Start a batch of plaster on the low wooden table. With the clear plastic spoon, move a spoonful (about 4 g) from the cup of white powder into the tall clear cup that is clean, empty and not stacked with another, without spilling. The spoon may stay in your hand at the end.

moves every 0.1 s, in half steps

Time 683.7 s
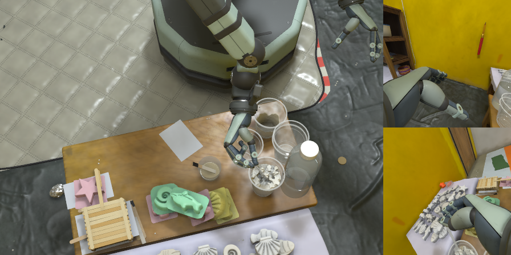C564 R523775360551526418414522453000t512534604i519545605m504543605r491536547e487703440 L592775435469563429412510547081t513510603i518411604m503411605r489410602e613684474

R501494506495502509500
R498498506498502503500
R496500505
hold
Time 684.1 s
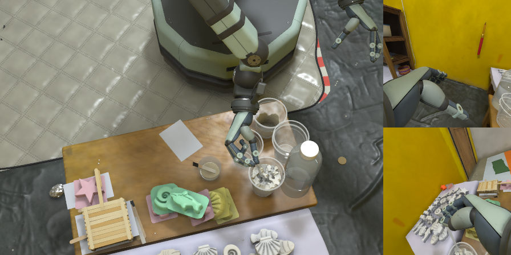C564 R523774360550526418414519453000t512534604i519545605m504543605r491536547e489704440 L592775435469563429412510547081t513510603i518411604m503411605r489410602e613684474

hold
hold
hold
hold
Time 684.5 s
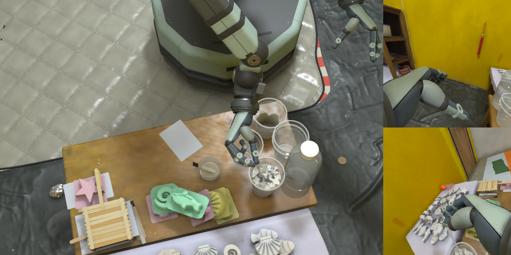C564 R523774360550526418414519453000t512534604i519545605m504543605r491536547e489704440 L592775435469563429412510547081t513510603i518411604m503411605r489410602e613684474

R495500506
hold
hold
hold
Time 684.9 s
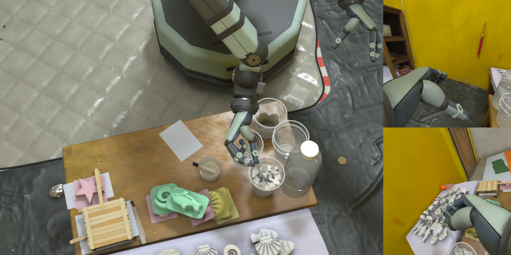C564 R523774360550526418414519453000t512534604i519545605m504543605r491536547e489704440 L592775435469563429412510547081t513510603i518411604m503411605r489410602e613684474

R499500504499500504500
R504498508497500508500
R505498509495500509500
R505498509495500509500
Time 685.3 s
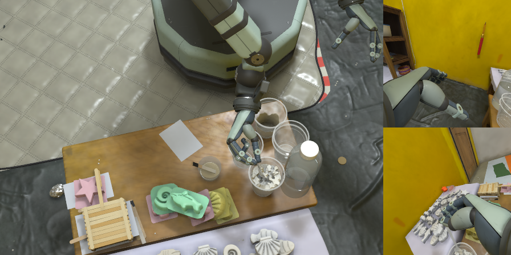C564 R524774361549527417413513453000t512534604i519545605m504543605r491536547e490705441 L592775435469563429412510547081t513510603i518411604m503411605r489410602e613683474

hold
hold
R496500505
hold
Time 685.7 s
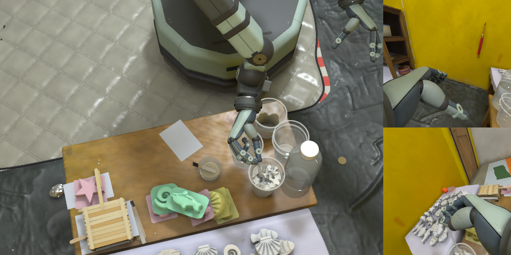C564 R525774361549527417413512452000t512534604i519545605m504543605r491536547e491706441 L592775435469563429412510547081t513510603i518411604m503411605r489410602e613683474

hold
R501498506498502506500
R505498509495502509500
R509498512494502511500
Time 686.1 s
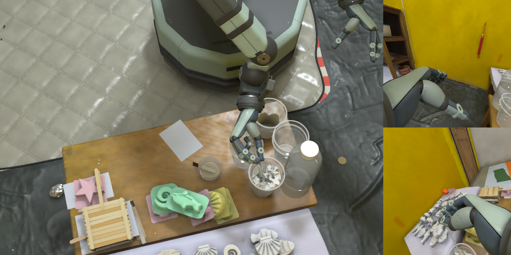C564 R526774362547527416412507453000t512534604i519545605m504543605r491536547e493707441 L592775435469563429412510547081t513510603i518411604m503411605r489410602e613684474

R504498511494502511500
R503498510
hold
hold
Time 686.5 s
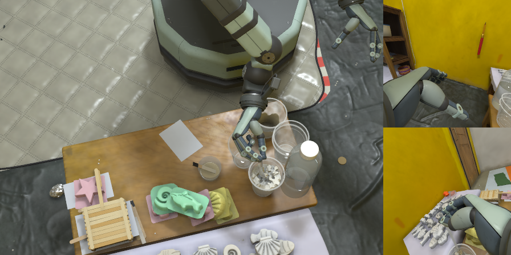C564 R527773363546527415412502453000t512534604i519545605m504543605r491536547e495708442 L592775435469563429412510547081t513510603i518411604m503411605r489410602e613684474

R495500503500500500500
hold
hold
R499500507498500503500
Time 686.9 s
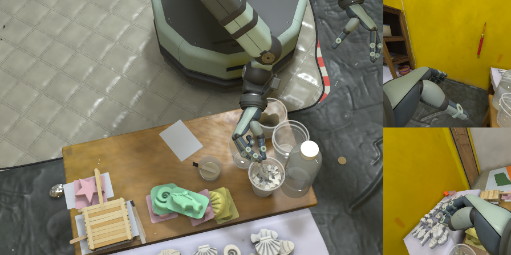C564 R527773363546527416412502453000t512534604i519545605m504543605r491536547e495708442 L592775435469563429412510547081t513510603i518411604m503411605r489410602e613684474

R503498510494500508500
R506498512494500511500
R504498511494500511500
R501500508t499512495i499493497
